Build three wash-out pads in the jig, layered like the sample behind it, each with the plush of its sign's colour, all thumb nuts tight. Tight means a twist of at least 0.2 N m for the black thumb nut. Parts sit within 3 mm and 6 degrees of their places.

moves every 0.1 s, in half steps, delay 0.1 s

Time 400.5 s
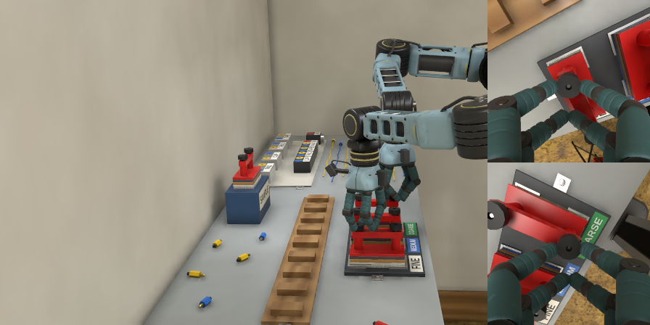C514 R583625645500600501599500515021t518482631i519519631m481507627r481493627e597550717 L556626596500600500567500574021t519518631i519481630m481493628r481507628e597563532

R482500510498640500500t500508498i499487496m500502501 L481498496500640500500
R485500515498640502500t500507498i499489496r500498501 L480500500498640500500i500509497m500499500r500501500
R488500519500638500500i499488496 L480500504498640500500t500494498i500508497e488498511
R492502520500638500500t501508497i499488496 L482500510498640500500e484496513
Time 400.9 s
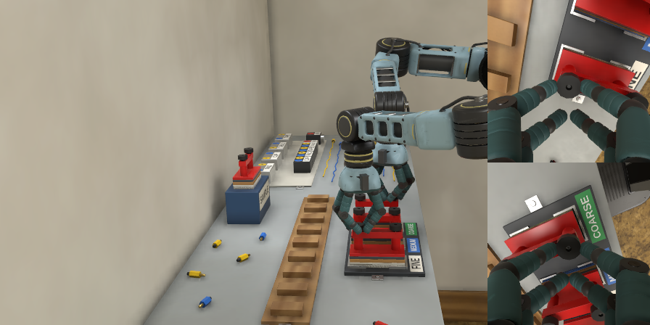C514 R579625646500600500577500436021t518481631i519519631m481508628r481492627e597550718 L553626595500600500600500501021t519519631i519481631m481491628r481509628e596563532

R496502521500632500500t501508498i499488496 L484500512500632500500e483494516
R499500516500594500500 L490500510500594500500t500493498i500510497m500502499r500498499
R502500510t500509497i499488496m500499499r500501499 L495498507t500491497i500513496m500505498r500495498
Ri499487496 Lt500490497i500515495m500506498r500494498
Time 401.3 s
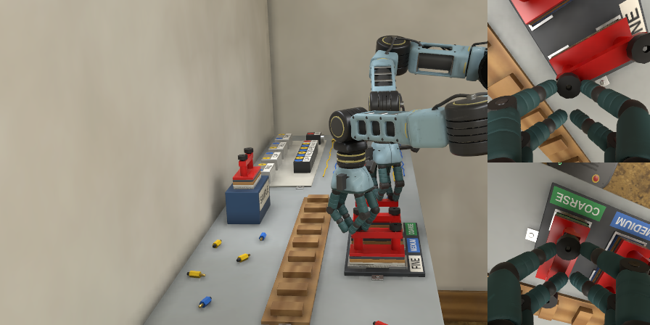C514 R577626649500600500512500401021t518481631i519519631m481509628r481491628e598549720 L549626596500600500572500431021t519518631i519481630m481491628r481509628e594562534

Ri499488496 Lm500505498r500495498
Ri499487496 Lt500492498i500511496m500501500r500499500
Rt501510497i499485495m500498500r500502499 Lt500493498i500510497m500499500r500501500
Rt501511497i499484494m500497499r500503499 Lt500494498i500508497
Rt500506498i500492497m500499499r500502499 Lt500497499i500504499
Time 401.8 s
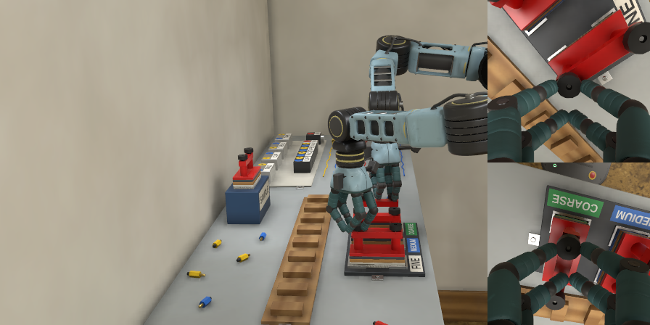C514 R577626649501600500505500400021t518481631i519519631m481508627r481492627e598549720 L549626596500600500568500427021t519519631i519482630m481493628r481507628e594562535

R504498501t499500500i500501500m500501500r500499500 L502498502t500499500i500501500m500501500r500499500
Rt500498500i500502500m500503500r500497500 Lt500502500i500498500m500499500r500501500
R504496501498500502500t500496500i500504500m500505501r500495501 L502496502t500504500i500496500m500496500r500504500
R504498497498474502500t501494500i500505500m500510502r500489502 L506496499500474502500t500506500i500493500m500489502r500511502
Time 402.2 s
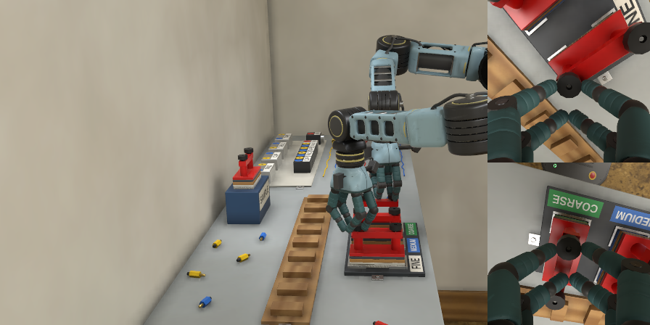C514 R577625649501600500506500400025t518480631i519521631m481509627r481491627e598549720 L549625596500600500568500427024t519520631i519480631m481492628r481508628e594562535

R506498489500428502500t500494500i500505500m500512503r500488503 L513496495500426502500t500506500m500487502r500513502
R508498482500386500500t500498500i500502500m500511503r500489503 L521498492500382500500t500502500i500497500m500488503r500512503
R512498481502364500500m500508502r500492502 L525498493500360500500m500491502r500508502
R517498484500358500500m500505501 L526500497500354500500i500501500r500505501
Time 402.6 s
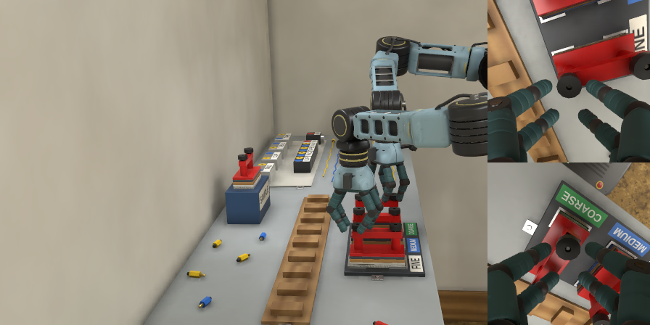C514 R578625647500600500547500412035t518474631i519525631m481520630r481480630e598549719 L551625595499600500593501464035t519526631i519475631m481480630r481520630e595562533

R520500488500356500500m500503501r500497501 L525500503500352500500r500503501
R523500491500356500500m500502501e499502494 L524498509500350500500e502498500
R524500497500356500500e500500498 L523498514500350500500e500498500
R525500503500356500500m500501500r500499500 L520498518500352500500r500501500e493496506
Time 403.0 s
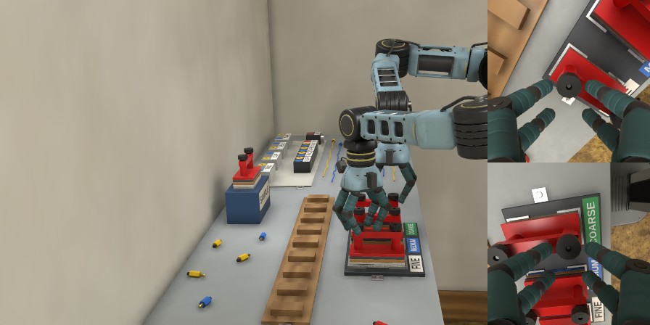C514 R581625645500600500598500478034t518475631i519525631m481524631r481476631e597551717 L555625595500600500587501549033t519525631i519475631m481476631r481524631e597563532

R526498507500356500500 L517500521502352502500m500499500
R523500512500356500500 L511500524500352502500
R521498514500356500500 L505500525500350500500
R516500519500356500500 L501498524500350500500
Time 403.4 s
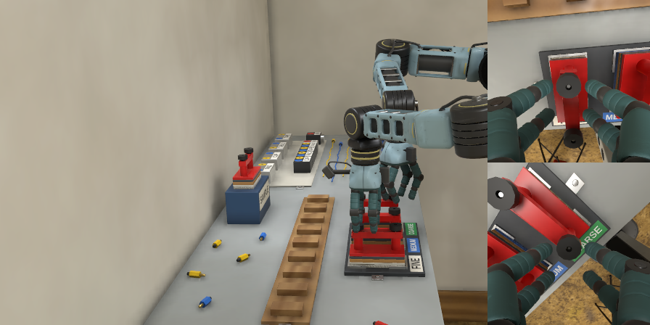C514 R585625646500600500580500560034t518475631i519525631m481524631r481476631e597551719 L557625599499600500517500599033t519525631i519476631m481476631r481525631e596563533

R513500522502356500500 L495498526502352500500
R509500523502356500500 L492498522500352502500e483500516
R505498523500356500500e508496521 L488498519500352502500
R501498524500356500500 L484498513500350500500
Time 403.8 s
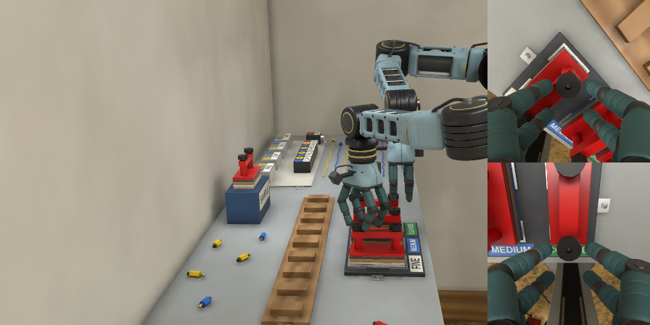C514 R587625649500600501506499600034t518475631i519525631m481524631r481476631e598552722 L556625603500600500434500575033t519525631i519476631m481475631r481525631e593564535

R495498524500356500500 L480498510500350500500
R490500520500356500500 L479498506500352500500
R485500517500356500500 L480500500500352502500
R482500514500354500500 L481500496500352502500
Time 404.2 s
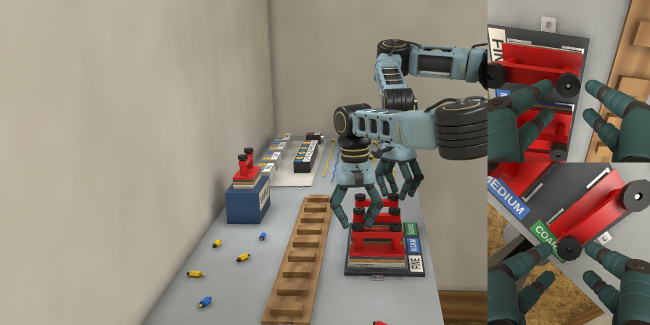C514 R586625653500600500428500570034t518475631i519525631m481524631r481476631e600551725 L552625604500600500400500496033t519525631i519476631m481475631r481525631e591565538

R482498510502354500500 L481498490500350502500
R480498504502356500500e497500496 L485498487500352500500e500500500
R479500498500356500500e496500493 L488498482502352500500e505496495
R480500494500356500500 L493498485500378500500
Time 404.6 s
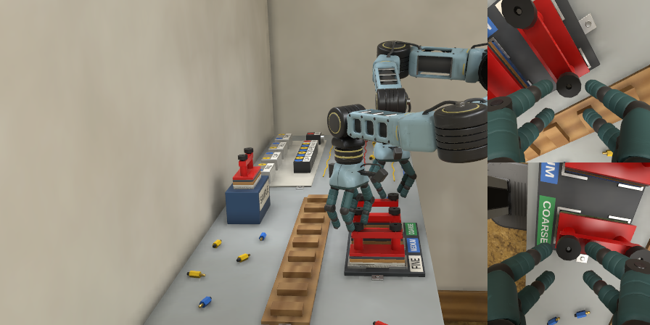C514 R582625654500600500400500490034t518475631i519525631m481524631r481476631e600553727 L549625602500600500441500420033t519525631i519476631m481475631r481525631e591566538

R483500489500356500500 L498500490500424502500
R488498490500382500500
R493498495500428500500 L502498500
L502498502500500500500
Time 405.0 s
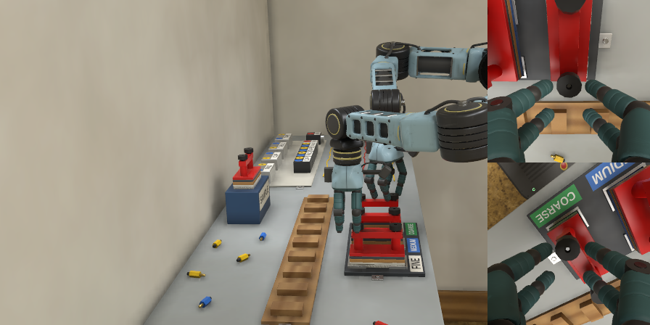C514 R579625653500600500437500423034t518475631i519525631m481524631r481476631e599553725 L548625600499600500481500402033t519525631i519476631m481475631r481525631e591565537

R502500502500492500500
hold
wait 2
R502498502500500502500t500512500i500488500m500489500r500511500 Lt500488500i500511500m500511500r500488500
R502500502t500507498i500489497m500490497r500510497 L502498502500500498500
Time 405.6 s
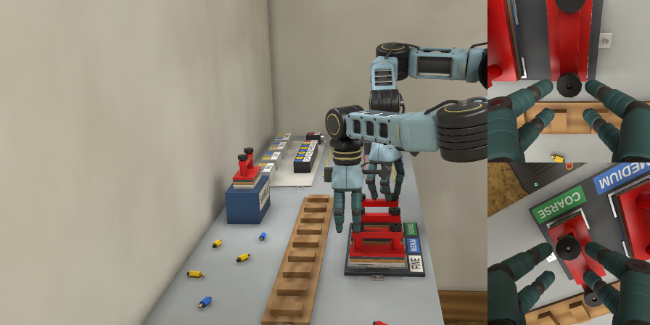C514 R578625652500600500442500418034t518475631i519525631m481524631r481476631e599553724 L548625600499600500481500402033t519525631i519476631m481475631r481525631e591565537

Rt500503500i500496500m500496500r500504500 Lt500497499i500504499m500504499r500495499
Rm500496501r500504501 L502500502t500490495i500517493m500515493r500485493
Rm500498501r500502501 Lt500480489i500532482m500527484r500473484
Lt500473485i500539475m500535477r500466477
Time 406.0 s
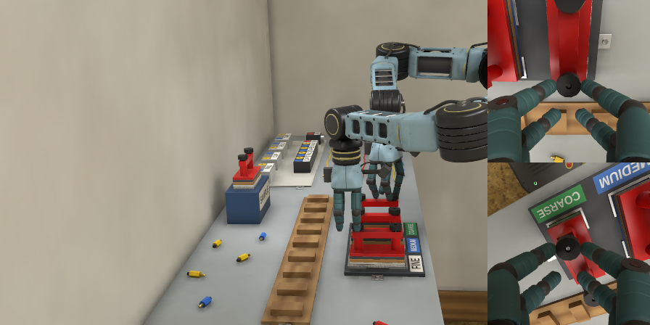C514 R578625652500600500443500418024t518479631i519520631m481517630r481483630e599553724 L548625600501600500481500402023t519520631i519481631m481484630r481515630e591565538

Rt500507498i500489497m500491497r500509497 Lt500474487m500525483r500476483
R503500504498508500500t500518493i500473488m500476488r500524488 L503498504500508502500t500473487i500540475m500525484r500475484
R508500507498546500500t500521491i500468484m500472484r500528484 L506498509500548500500
R513500512498588500500i500469484m500478487 L510498516500596500500
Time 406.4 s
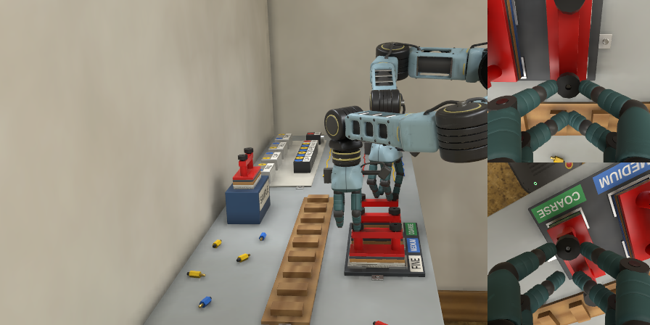C514 R578625652500600500442500419021t518481631i519518631m481508629r481492629e599553724 L548626600500600500480500402019t519517629i519482630m481495625r481505625e591565538

R519500512500620500500t501522490i500467482m500480487r500521487 L514498519500630500500r500475482
R521498512500632500500t501523490i500466481m500478486r500522486e504494507 L518498519500644500500
R524498507500634500500t500525488i500462477m500475483r500525483e503492505 L523498514500646500500
R525498503498636500500t500527486i500459473m500472479r500528479e503492504 L525498511500646500500
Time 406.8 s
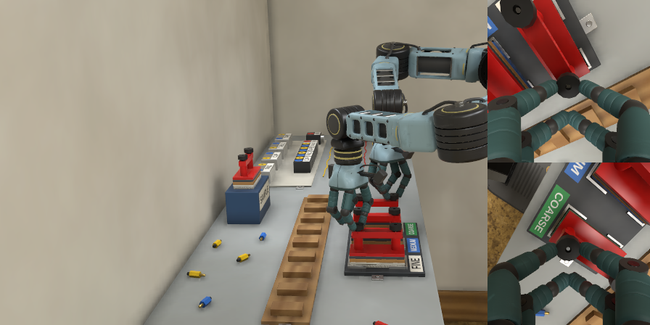C514 R581626654500600500406500466019t519482630i519518631m481505627r481495627e600553726 L549626603500600500425500434019t519517630i519482630m481495626r481505626e591565538

R524500497498636500500 L526498505500646500500
R523498493498636500500t500527486m500472479 L527496501500646500500
R520498490500634500500 L525498495500646500500e510494488
R518498486500634500500 L524498489500646500500e512492487
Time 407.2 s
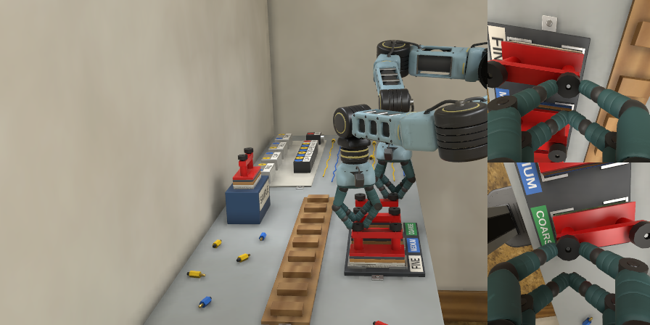C514 R584626654499600500410499545019t519482630i519517631m481505627r481495627e600552727 L553626604500600500401500516019t519517630i519482630m481495626r481505626e591565538

R515498483498636500500 L519498486500646500500e513492485
R510498481498636500500 L517496482500648500500e513490485
R506498480498636500500 L512498479500646500500
R502498481498636500500e494496479 L508496478500646500500
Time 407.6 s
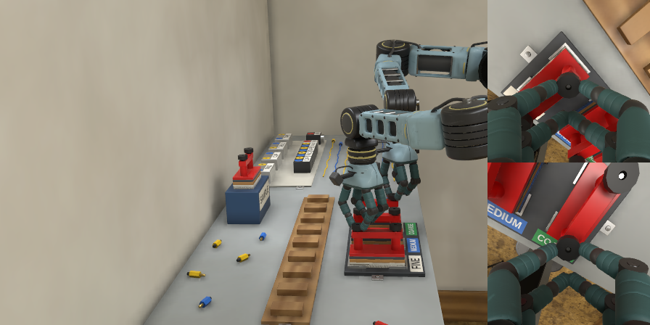C514 R587626651499600500470500595019t518482630i519517631m481505627r481495627e599552724 L557626602500600500449500586019t519517630i519482630m481495626r481505626e593564535

R498498482498636500500 L502496479500646500500
R494498483498636500500 L498498480500648500500
R490498484498634500500 L492498481500648500500
R487498486498634500500 L488496482500642500500
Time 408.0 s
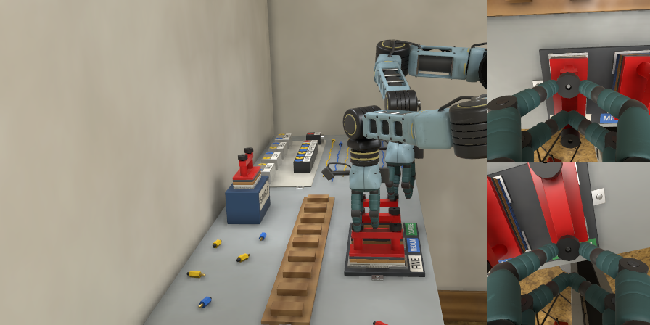C514 R586626647500600500549500587019t518482630i519517631m481505627r481495627e598552721 L557626598500600500534500594019t519517630i519482630m481495626r481505626e596563533

R484498491500634500500 L487496488500620500500
R482498493500632500500 L489496494502592500500
R483498497500614502500 L493498497502556500500
R488498501498590502500
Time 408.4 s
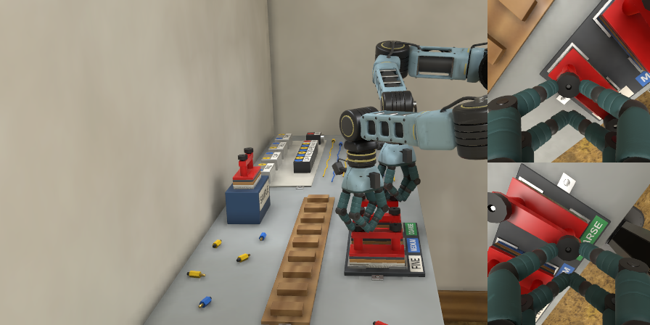C514 R584626645500600500597500526019t518482630i519517631m481505627r481495627e597552718 L555626595501600500588500547019t519517630i519482630m481495626r481505626e597563532

R493498504498554502500t501522491i500465480m500478486r500522486 L500496502500508502500
Rt501517494i500472487m500485492r500515492
R500498502500508500500t501519492i500469483m500481489r500518489
Rt500523490i500465480m500478486r500522486
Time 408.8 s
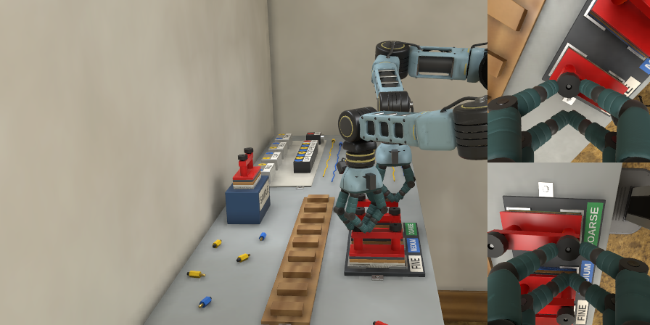C514 R582626645500600500599500486019t518482630i519518631m481505627r481495627e597552718 L554626595500600500593500536019t519518630i519482630m481495626r481505626e597563532

Rt500525488i500461476m500474482r500526482
R503498504500502500500t500527486i500458472m500472479r500529479 L500498502500508500500
R501498504500512502500 L496498501500538500500
R499498504500524502500r500528479 L490496500500574500500e493492506
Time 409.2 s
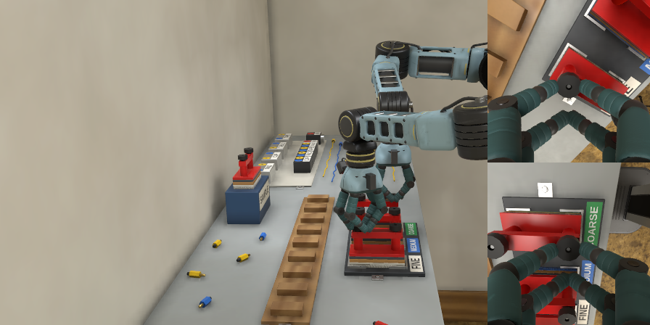C514 R582626645500600500599500485019t518482630i519518631m481505627r481495627e597552718 L554626595500600500594500535019t519518630i519482630m481495626r481505626e597563532

R495498505500542500500 L486496501500600500500
R493498506500554500500 L484496503500612500500
R495498505500544500500 L485498507500614500500
L486496509500612500500t499473487i501540474m500525482
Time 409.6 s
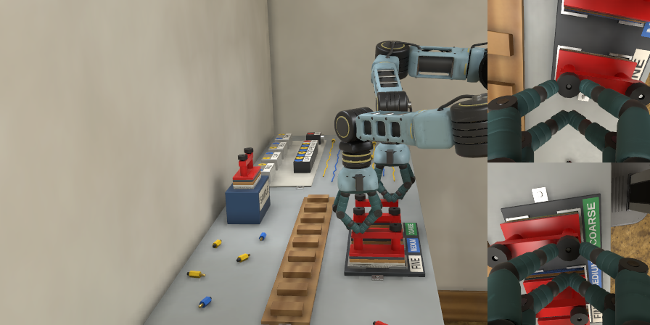C514 R581626645500600500594500465019t517482630i519518631m481505627r481495627e597552718 L552626595500600500599500486019t520518630i519482630m481495626r481505626e596562533

L490498510500600500500
L494500509500582500500
L500500508500552500500
L505502505500526500500t500482491i501535476m500527481r500473481
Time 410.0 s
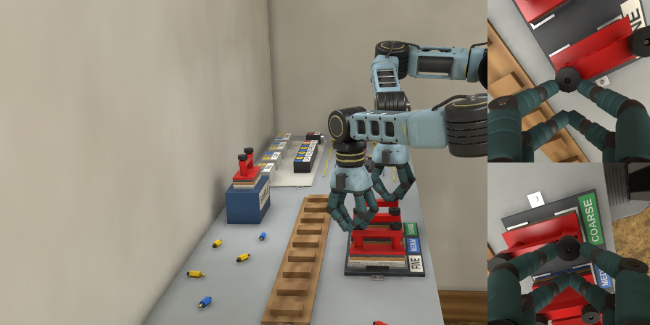C514 R580626645500600500589500455019t517483630i519518631m481505627r481495627e597552718 L549625596500600500574500433003t519509627i519489628m481495626r481505626e594562534

Li500527482m500526482r500474482
L509502502i500526483m500526483r500475483
Lt500507504i500497502m500497502r500502502
Rt501521491i500466481m500478485r500522485 Lt500503502i500504499m500504499r500495499
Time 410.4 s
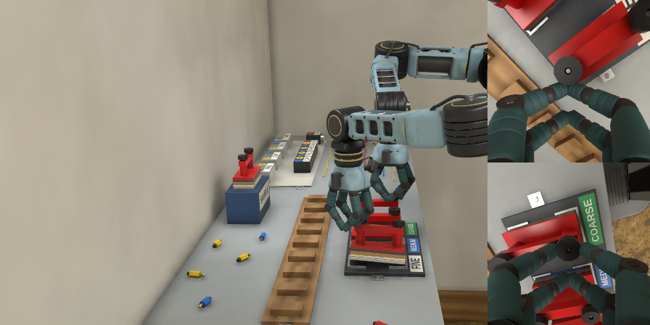C514 R580626645500600500589500455019t517483630i519518631m481505627r481495627e597552718 L548625596500600501566501425000t519504625i519494626m481495626r481505626e594563535

Rt500507498i500488496m500492496r500508496 Lt500507503i500499501m500499501r500501501
Rt500499500i500501500m500501500r500499500 Lt500511503i500490503m500490502r500510502
Rt500497500i500503500m500503500r500497500 Lt500516503i500483504m500483503r500518503
Rt500495500i500504500m500505500r500495500 Lt500514502i500482504m500483503r500517503
